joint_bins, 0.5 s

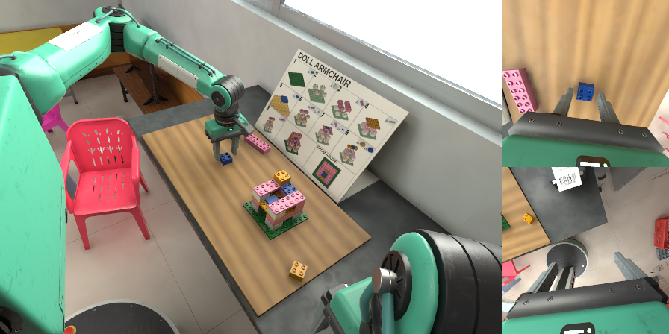R joints 115 69 -91 122 -71 104 -125, 442 -334 268, 0 0 -100, 0 -100 0, 110. L joints 93 58 -104 112 87 -79 -29, 531 296 43, 0 0 -100, -99 -11 0, 48. Torso joints 606. Base. Camera 288 -346 642, 34 64 -69, 92 -39 8

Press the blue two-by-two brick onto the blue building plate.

128 128 128 128 128 128 128 255 124 127 127 127 125 131 128 110 128 128 128 128
